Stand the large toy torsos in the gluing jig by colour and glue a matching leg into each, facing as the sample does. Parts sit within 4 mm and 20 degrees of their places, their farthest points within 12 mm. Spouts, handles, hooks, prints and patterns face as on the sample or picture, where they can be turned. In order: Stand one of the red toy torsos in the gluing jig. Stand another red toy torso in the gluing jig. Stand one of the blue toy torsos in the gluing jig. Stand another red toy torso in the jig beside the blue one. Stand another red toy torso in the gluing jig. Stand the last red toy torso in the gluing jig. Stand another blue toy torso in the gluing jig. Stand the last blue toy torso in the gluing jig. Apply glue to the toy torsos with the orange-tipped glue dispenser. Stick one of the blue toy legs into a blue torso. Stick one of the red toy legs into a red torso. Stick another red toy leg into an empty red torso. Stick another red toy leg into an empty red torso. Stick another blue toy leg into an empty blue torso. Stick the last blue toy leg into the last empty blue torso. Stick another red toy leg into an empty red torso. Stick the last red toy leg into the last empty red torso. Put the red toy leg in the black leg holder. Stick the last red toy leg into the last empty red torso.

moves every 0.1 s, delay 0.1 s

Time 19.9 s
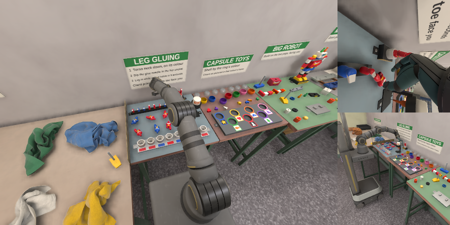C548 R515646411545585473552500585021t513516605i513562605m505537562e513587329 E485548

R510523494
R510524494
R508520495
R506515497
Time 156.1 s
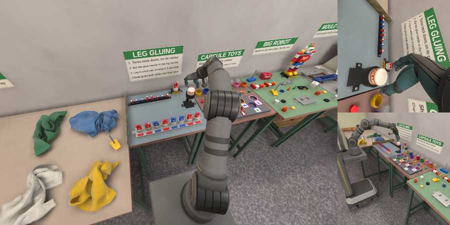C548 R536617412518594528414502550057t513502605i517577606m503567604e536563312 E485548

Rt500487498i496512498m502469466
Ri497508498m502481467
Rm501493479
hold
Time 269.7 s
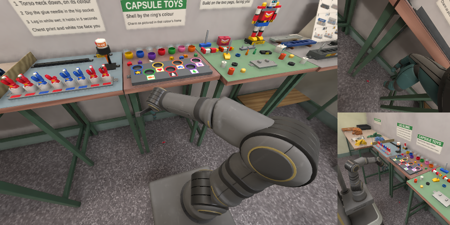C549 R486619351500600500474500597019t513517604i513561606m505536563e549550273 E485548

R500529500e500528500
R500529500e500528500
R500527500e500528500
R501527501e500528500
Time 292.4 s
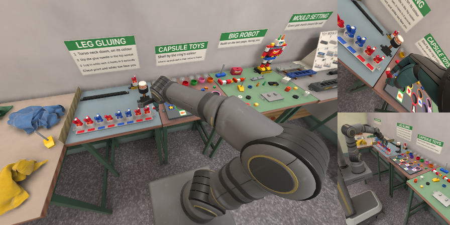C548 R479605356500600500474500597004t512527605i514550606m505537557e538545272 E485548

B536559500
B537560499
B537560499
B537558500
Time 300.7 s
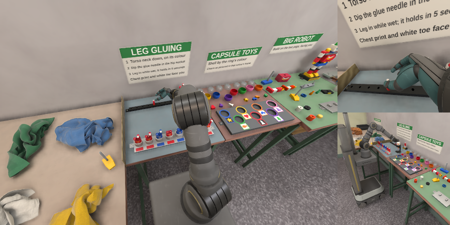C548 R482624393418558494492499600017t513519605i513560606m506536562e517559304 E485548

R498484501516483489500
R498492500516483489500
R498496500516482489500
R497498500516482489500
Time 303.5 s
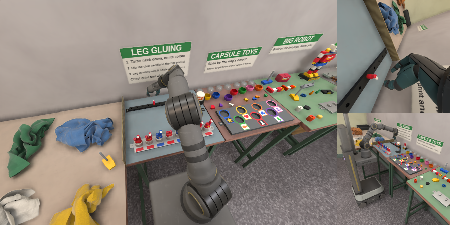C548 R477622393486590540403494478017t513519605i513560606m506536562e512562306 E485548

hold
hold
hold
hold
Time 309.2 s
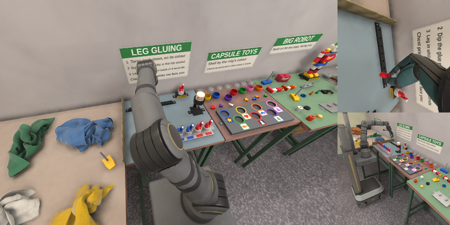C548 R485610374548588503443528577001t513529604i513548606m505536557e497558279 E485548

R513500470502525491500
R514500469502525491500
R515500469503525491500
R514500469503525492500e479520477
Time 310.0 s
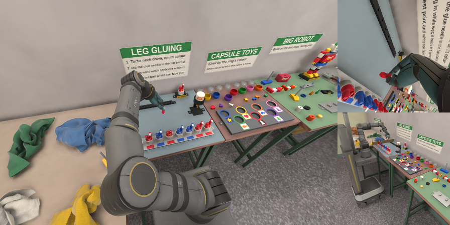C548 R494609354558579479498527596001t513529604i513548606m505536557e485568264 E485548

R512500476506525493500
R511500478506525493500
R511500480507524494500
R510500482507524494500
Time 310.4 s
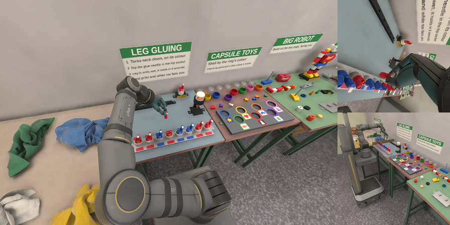C548 R498609346556576468527520594001t513529604i513548606m505536557e480575260 E485548

R510499483508524495500
R509499485508525496500
R508499486508525496500
R508499488508525497500
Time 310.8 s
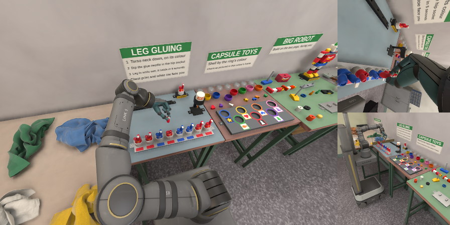C548 R501609340550577460552509585001t513529604i513548606m505536557e476581259 E485548

R507500490509525497500e490518510
R506500491509525498500e491517512
R506500493509525498500t502504499m500500499
R505500495509524499500
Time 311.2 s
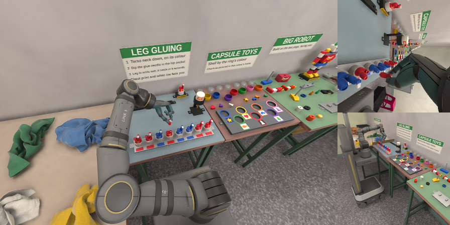C548 R502609337541580455574500567001t513529604i513548606m505536557e473586262 E485548

R505502496509524499500
R504509498509524500500
R503517499508524501500
R503521500507521501500
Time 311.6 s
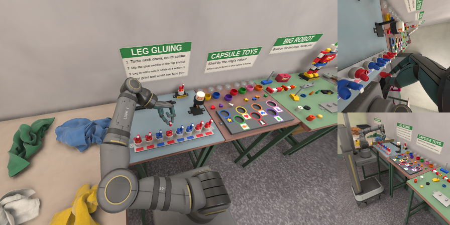C548 R503611335529584455589494545002t514528604i513548606m506537557e471590266 E485548

R502519500506517501500
R502513500504511501500t500504499
hold
hold
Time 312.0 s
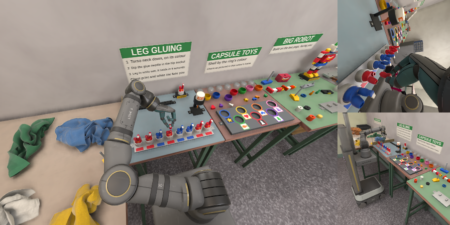C548 R503617335519587456596492527002t514528604i513548606m506537557e470594270 E485548

hold
hold
R502503500499496504500
R503506501498492507500
R503508501498492507500
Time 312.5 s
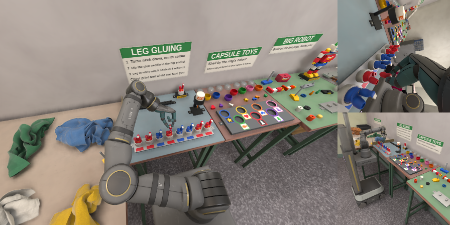C548 R503617335519588456596493527002t514528604i513548606m506537557e470593270 E485548

R503508501
R502507501
R501507500
R501506500t499504499
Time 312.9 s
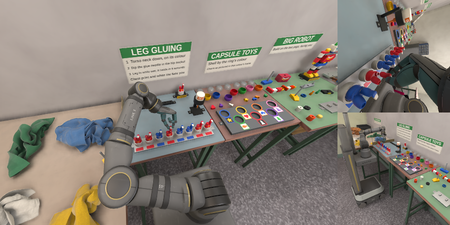C548 R504620335516588455594499534002t514528604i513548606m506537557e471592268 E485548

R501505500
R501504501
R501503501
R501502501
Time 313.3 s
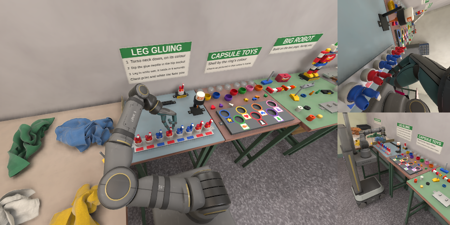C548 R504622335516588455594500534002t513528604i513548606m506537557e471593268 E485548

hold
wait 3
R501501501
hold
hold
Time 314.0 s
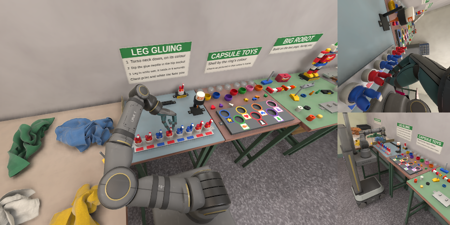C548 R504623335516588455594500534002t513528604i513548606m506537557e470593268 E485548

hold
hold
hold
hold
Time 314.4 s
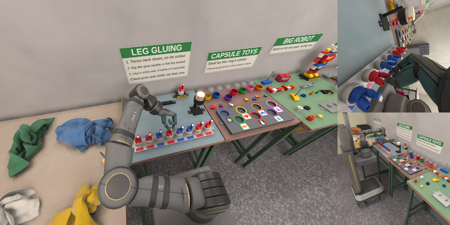C548 R504623335516588455594500534002t513528604i513548606m506537557e470593268 E485548

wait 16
Rt502504499
hold
hold
hold
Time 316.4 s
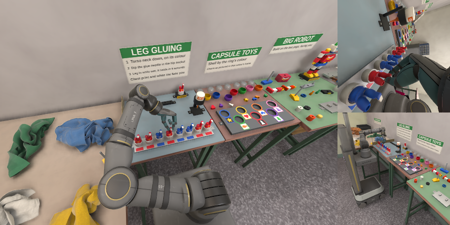C548 R504623335516588455594500534002t513528604i513548606m506537557e470593268 E485548

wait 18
Rt500504499i501495498
hold
hold
hold
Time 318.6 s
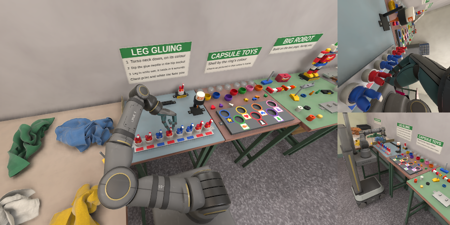C548 R504623335516588455594500534001t513528604i513548605m506537557e470593268 E485548

hold
hold
R501498500
hold
R501497500
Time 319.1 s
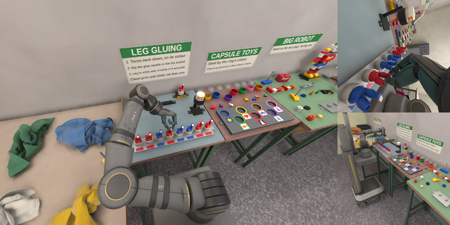C548 R504623335516588455594500534001t513528604i514548605m506537557e470593268 E485548

R501497501
hold
hold
hold
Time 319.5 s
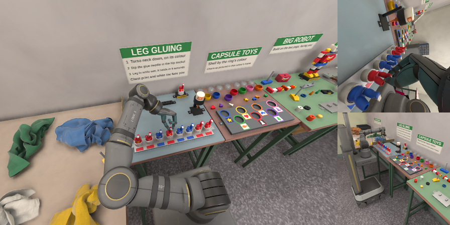C548 R504622335516588455594500534001t513528604i514548605m506537557e471592268 E485548

R501500500
R502501500
R502502500
R502503500
hold
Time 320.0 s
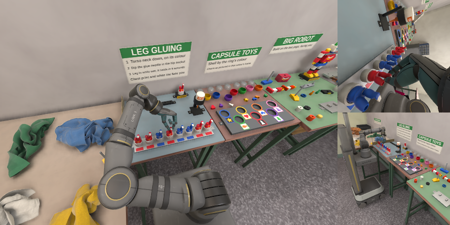C548 R504622335516588455594500534001t513528604i514548605m506537557e471592268 E485548

hold
hold
Rt500503499i500497499
Rt500501500i500499500
Rt500499500i500501500
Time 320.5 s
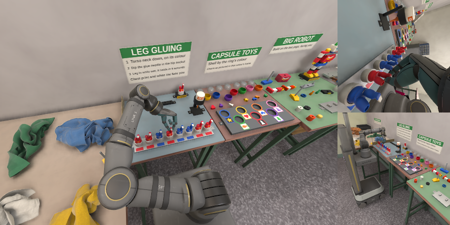C548 R505623335516588455594500534002t513528604i513548605m506537557e470593267 E485548

Rt500499500i500501500
Rt500498500i500502500
Rt500497500i500503500
Rt500494500i499507500m500500501
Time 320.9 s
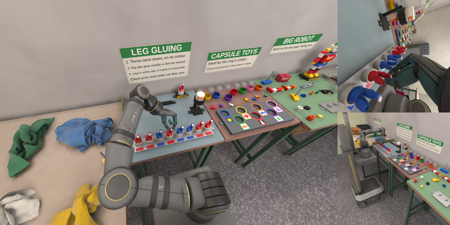C548 R505623335516588455594500534004t513526604i513550605m506537557e470593267 E485548

Rt500493500i499509500m500500502
Rm500501503
Ri500505500m500501503
Rm500500502
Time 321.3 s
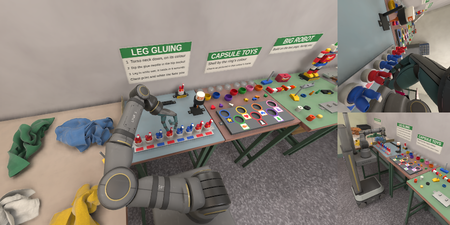C548 R505623335516588455594500534016t513520604i513558605m506537559e470593267 E485548

Rm500500502
R501499501e499503501
R501494501m500500502
R501487501
R501479501
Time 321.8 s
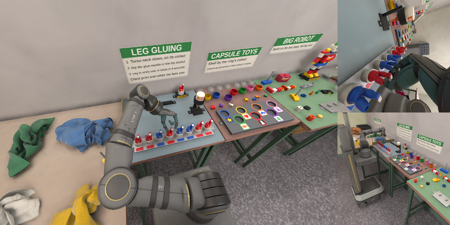C548 R505622335516588455594500534017t513519604i513560605m506537561e470593268 E485548

R501472501500501500500
R501466501500504500500
R502462501500508500500
R510466503500513500500
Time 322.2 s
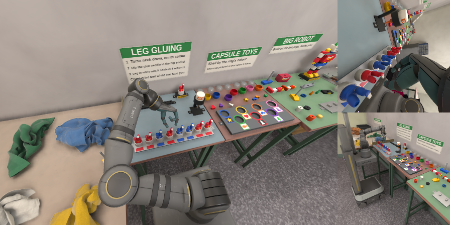C548 R505614335516588455595500533017t513519604i513560605m506537562e471590269 E485548

R520472505500517500500
R536483510500519500500
R548491514500519500500e510494540
R548497514500516500500e510497538
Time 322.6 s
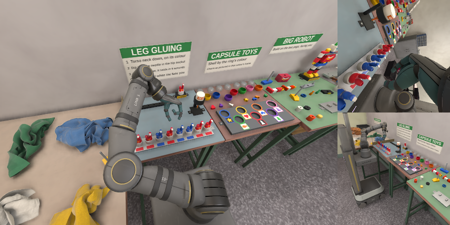C548 R509605336508588453599500517017t513519604i513560605m506537562e473586277 E485548

R539499511500513500500
R524500506500508500500
R512500503
hold
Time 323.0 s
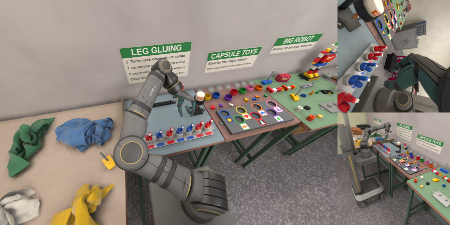C548 R522604340501588453600500501017t513519604i513560605m506537562e476585288 E485548

hold
hold
hold
hold
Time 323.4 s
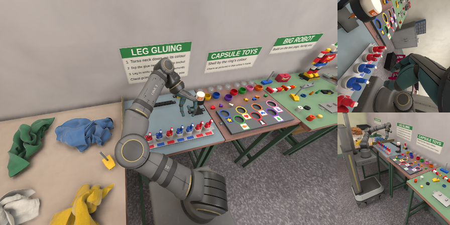C548 R523604340500588453600500500017t513519604i513560605m506537562e477585288 E485548

hold
hold
hold
hold
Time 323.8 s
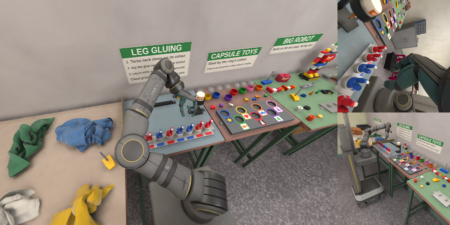C548 R523604340500588453600500500017t513519604i513560605m506537562e476585288 E485548

hold
hold
hold
hold
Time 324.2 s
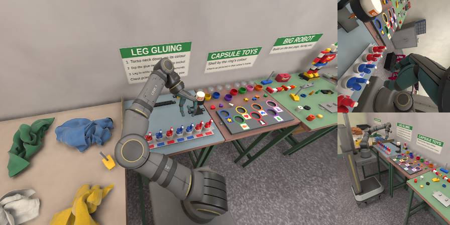C548 R523604340500588453600500500017t513519604i513560605m506537562e476585288 E485548

done
